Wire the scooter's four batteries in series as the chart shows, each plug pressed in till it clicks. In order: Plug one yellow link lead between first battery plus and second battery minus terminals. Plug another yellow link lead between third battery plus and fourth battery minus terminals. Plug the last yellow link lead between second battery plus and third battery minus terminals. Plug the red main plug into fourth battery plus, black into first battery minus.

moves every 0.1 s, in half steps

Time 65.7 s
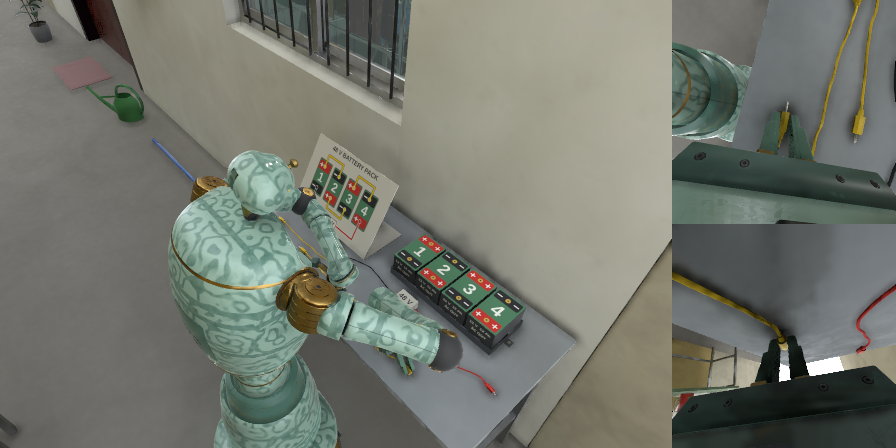C544 R550813417532577444586500551013e561738390 L487813487471591531574500568013e470751533

R501442519509504500500 L519442499497496492500
R506420535518510500500 L535418503495490484500
R519410558530516500500 L560406511493482471500e506442532
R530408579538522500500 L580406520489476460500
R538414595546524499500 L600414530489474453500
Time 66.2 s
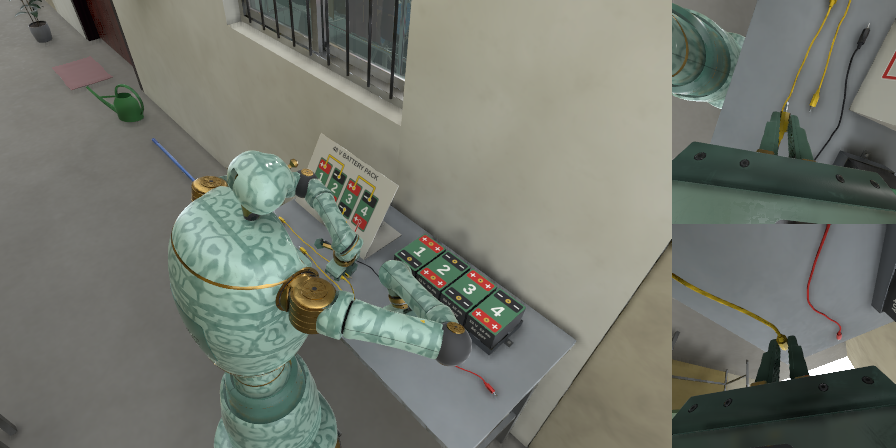C544 R555792431526588461592490538013e563725387 L501792490490597522562489578013e472738540

R545424603547524500500 L610422536489474453500
R552436611547522500500 L619434540490474454500e487504516
R557446616547522500500 L623444545490474454500
R560454618548524498500 L626454548489474451500
R562462619551524498500 L627460551489472449500
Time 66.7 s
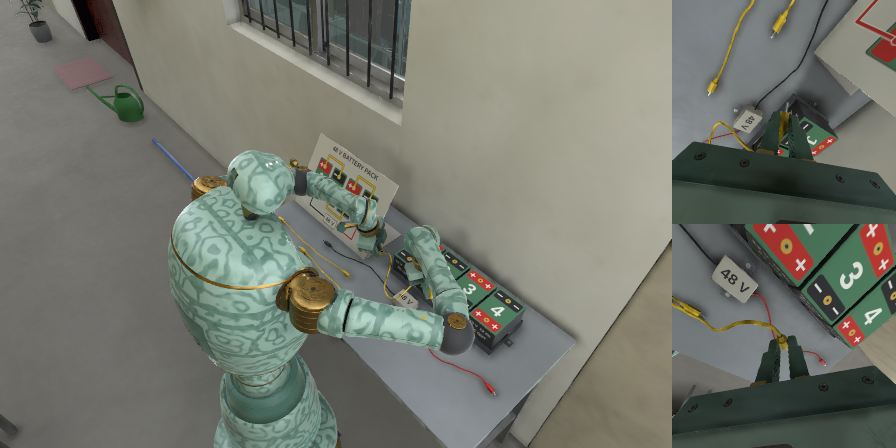C544 R569777461521598495597480510013e564721390 L533777501526596514534477591013e470738543

R563472617551524498500 L624470552489472449500
R562480610551524498500 L618478551490472450500
R558488601551524498500 L611488547490472450500
R555494592553524498500 L601494544490474447500
R550502581553524498500 L587500541490474447500
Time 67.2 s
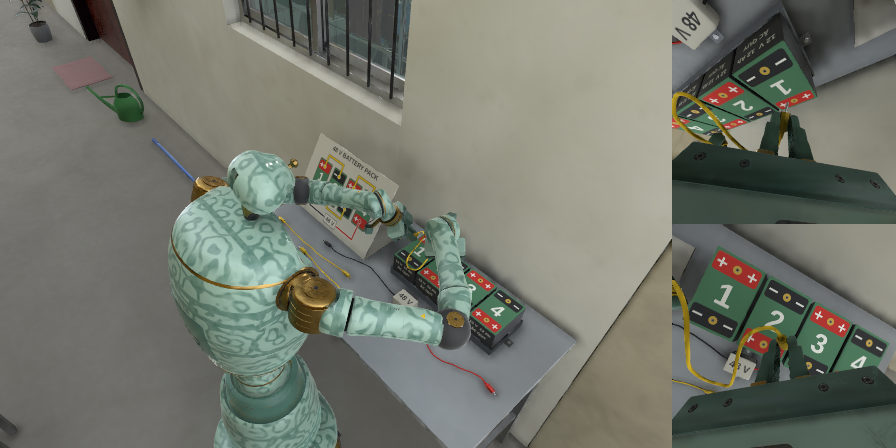C544 R584773487524591533596482479013e564727397 L562773513560578517500479598013e469745540

R546508572553524498500 L577506538490472447500
R537514558551524498500 L564514534489472449500
R530518545550524499500 L550518526490474450500
R524520535547524497500 L537520520490476454500
R517524523539520498500 L525524513491480461500
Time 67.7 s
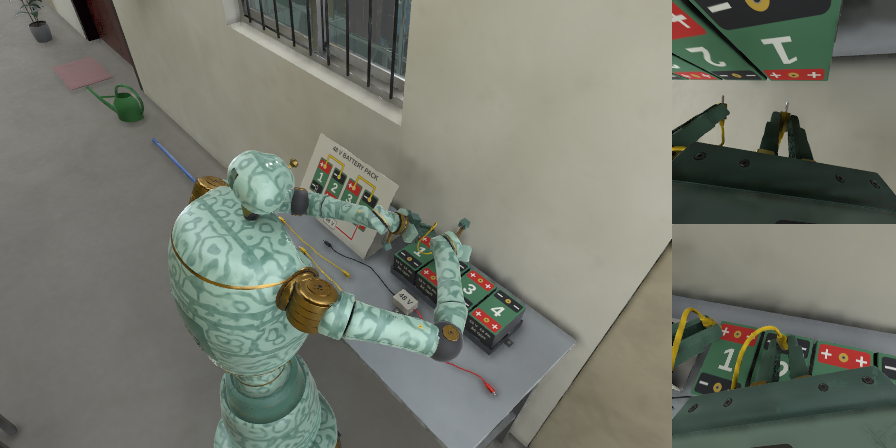C544 R593777500535571561589496454013e562738396 L576776521582550528471496595013e466754536

R510528515528512499500 L514528507494486472500
R505526507514506499500 L506528506499492486500
R501518503 L504518502
R500508500 L500508500
hold
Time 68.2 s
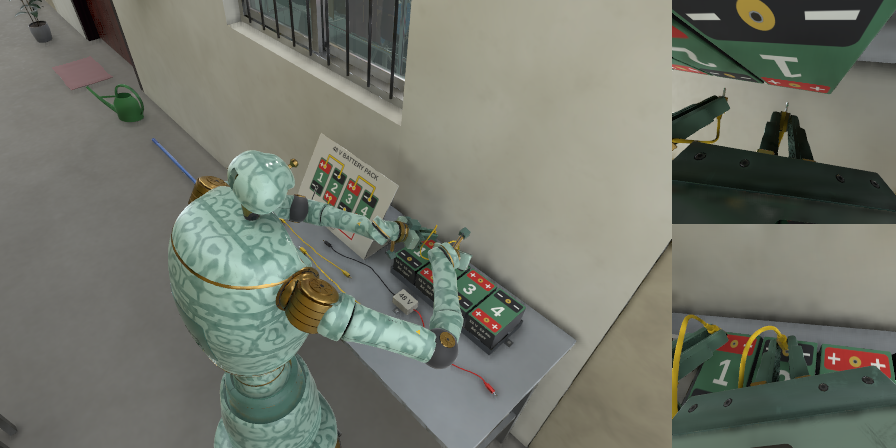C544 R594781502538564566587500450013e559743394 L578781522585542531465500594013e465759533

hold
hold
R499508502503500499500 L495510502
R498516504 L492520503
R496520503 L494524503
R497518501 L498520504503500499500
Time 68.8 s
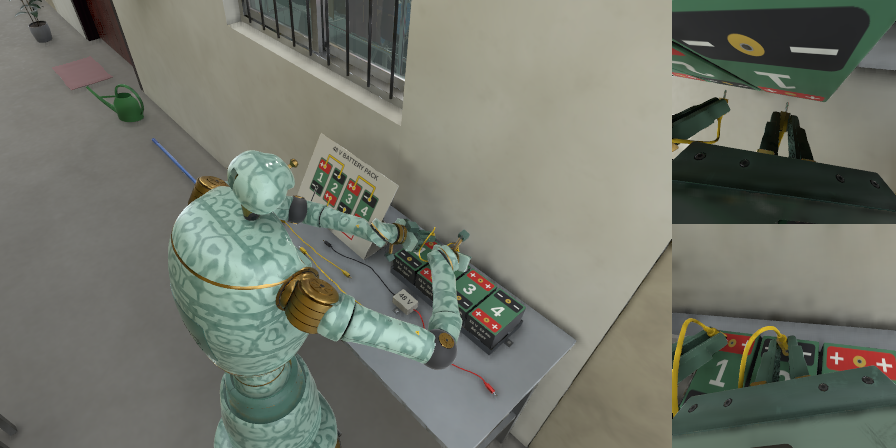C544 R594784502538564567587500450013e559745395 L577784523585542531465500594013e464760533

R498514499 L499516502
R500512500 L498512499500500500500
R499512502 L498512499
R498512499 L498512499
R500510500
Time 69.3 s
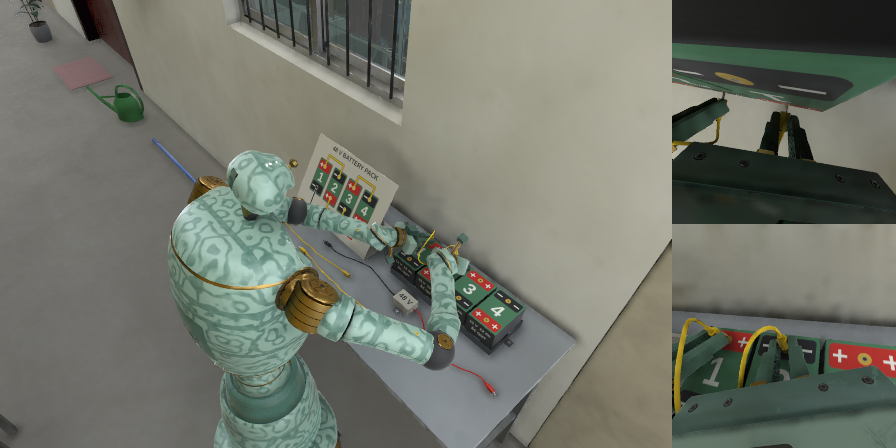C544 R594787502538563567587500450013e558746395 L577787523585541532465500594013e464761532

L498508499
hold
hold
hold
R500510500 L498510499
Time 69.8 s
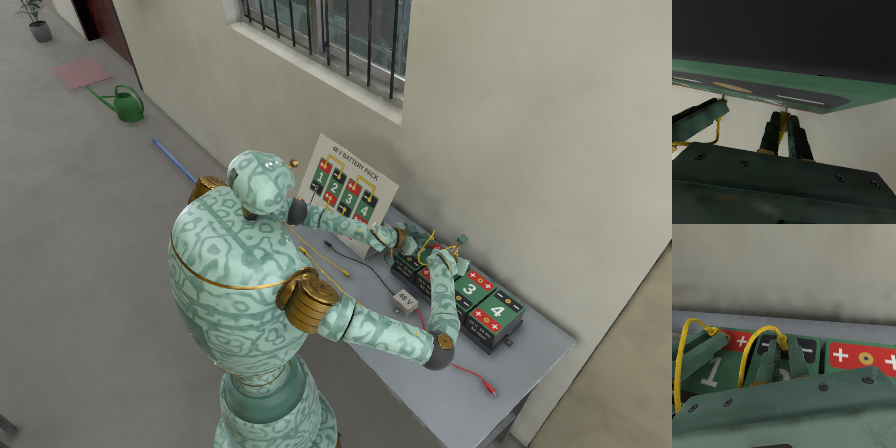C544 R594788502538563567587500450013e558747395 L577788523585541532465500594013e464761532

R500518500 L498518499
R500524500 L498524499
R500528500 L498528499
R500530500 L498530499
hold
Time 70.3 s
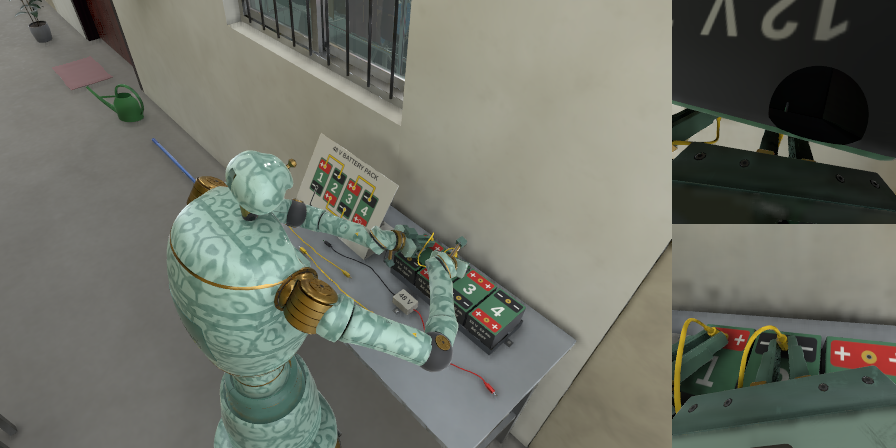C544 R594789502539562568587500450013e558748395 L577790523586539532465499594013e463762531

R500514500 L498516499
R500508500 L498508499
R500502500 L498504499
R500498500 L498500499
R500500500 L498502499
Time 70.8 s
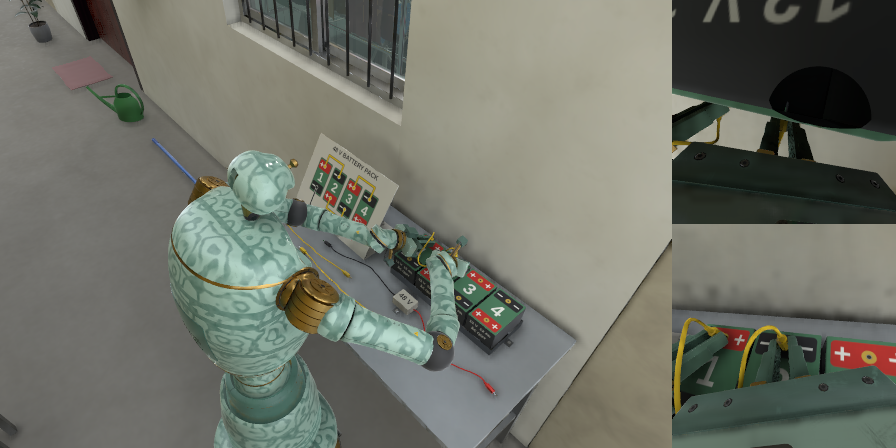C544 R594790503538563567587500450013e558747395 L577790523585541532465500594013e464762531

R500504500 L498504499
hold
hold
R500504500500500500519 L498506499499500502519
hold
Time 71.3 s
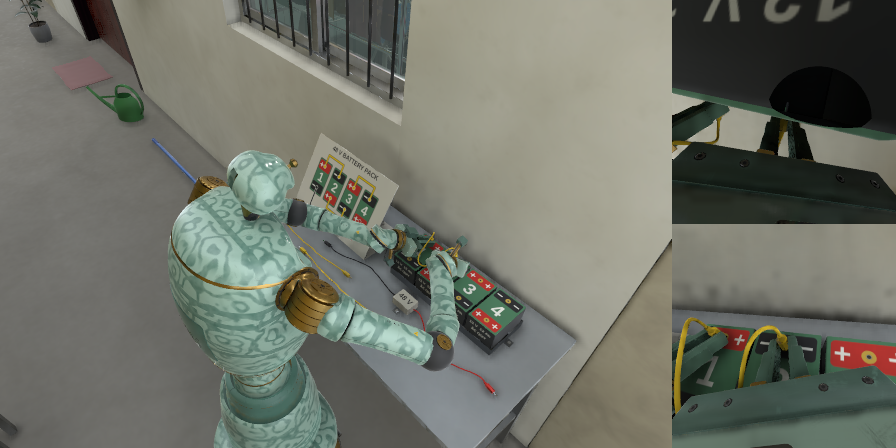C544 R594790502539563567587500450014e558747395 L577790523585541532465500594021e464762531

hold
L499502502
R496500495 L494498499
R491494484 L482492495
R480484469493496501500 L464482488503502508500
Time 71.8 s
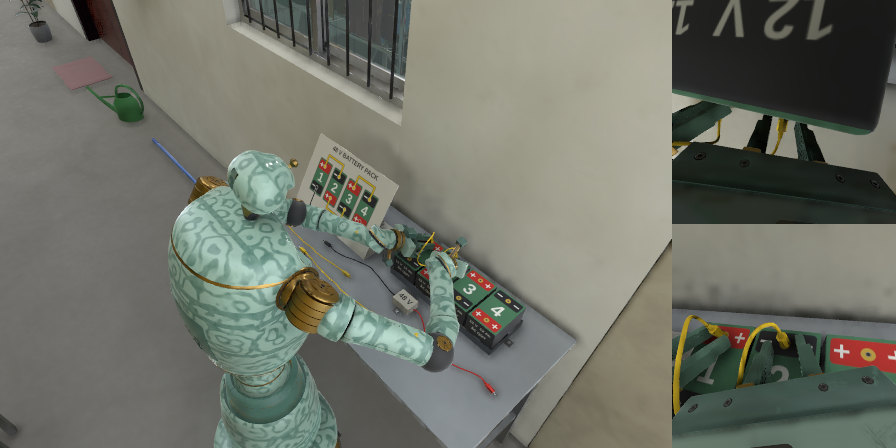C544 R593789501538563567587500450032e558747393 L576790522585542531465500594032e462763532

R467474455485490499500 L441474478506508519500
R457470453477482497500 L427472475508514531500
R453472457468476497500 L418476479509518543500
R448478466463472497503 L412480487512520549503
R442482472461470497500 L404486497513522552500
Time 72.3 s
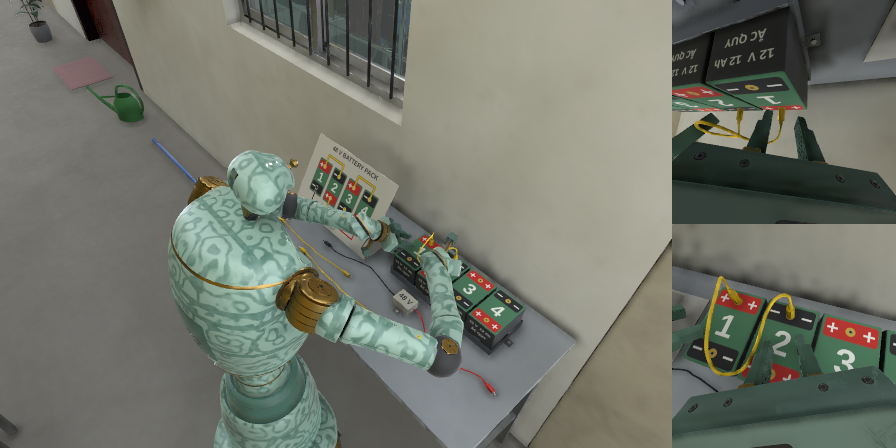C544 R583783491530576558593488466034e560738387 L557784517573563525480485597035e457761541

R436486480459470496500 L396488508512522554500
R430488488459470496500 L387492517512522554500
R422492497461470497500 L379496529512522554500
R416496505461470497500 L371502543513522552500
R415502512462472496503 L373506553512520549503
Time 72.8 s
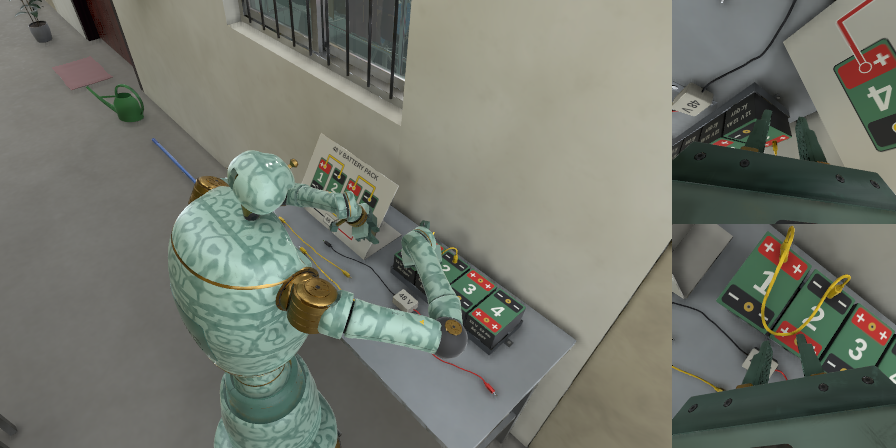C544 R567781488521590538598479495035e563732397 L530782521547586522507472596035e449756553

R413504515464474495500 L371508561512520549500
R413506520466474496500 L371510568511518549500e439456560
R415508523468476497500 L375514570510516546500e432460552
R418512527468478497500 L378516573509516543500e426462547
R417516529470478498500 L379518579512516542500e419464541
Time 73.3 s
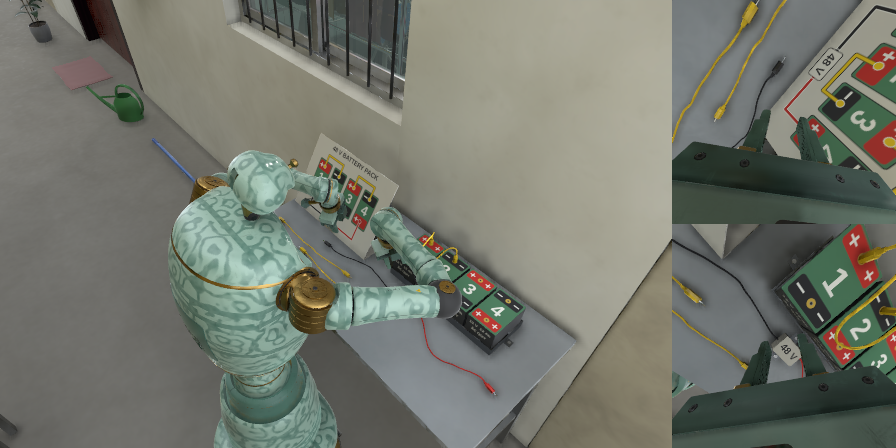C544 R542783493519597511594478526038e563728422 L494785539511596526538472588038e432746567

R419518530470478498500 L382520582510516541500e420470532
R421520530471478498500 L385522582510516541500
R422524531470478498500 L386524583510516541500
R423526534471476496500 L385528586511516544500e425470513
R425532535471476496503 L389532586511518544503e433472507
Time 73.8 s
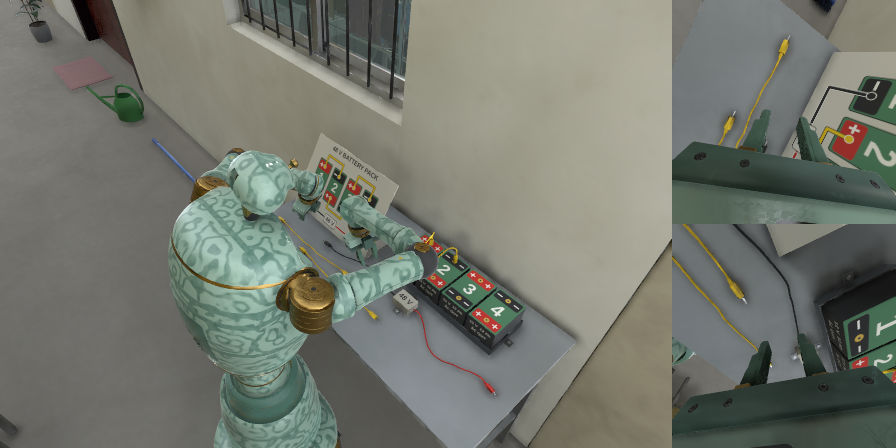C544 R524788501521597491587486548038e551726449 L468790558485593534557480580038e410739573

R426540533468474497500 L393536586512520547500
R432546530468476497500 L403542580512518545500
R443552526474480498500 L418546570511514540500
R460554520482486500500 L440544550508510527500
R479544509491492500500 L467536528504506514500
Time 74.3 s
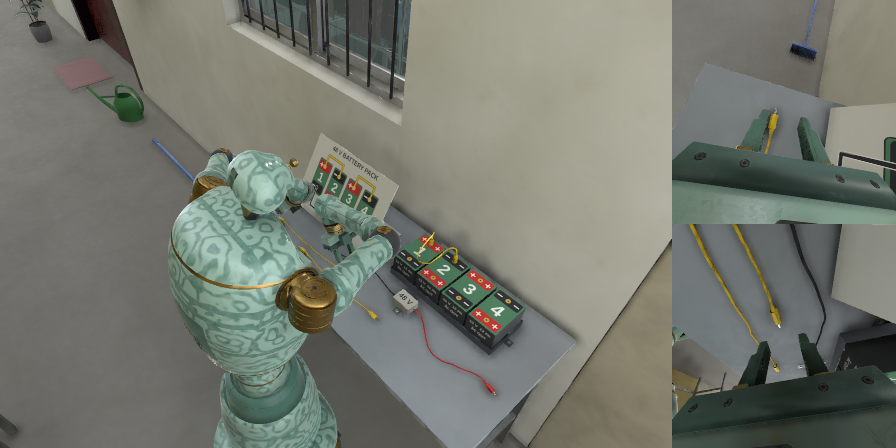C544 R506802509528591469574500567041e530733468 L442802579457578546573499568041e398740572

R492528503 L487522511
hold
R500504500
L500500500
hold
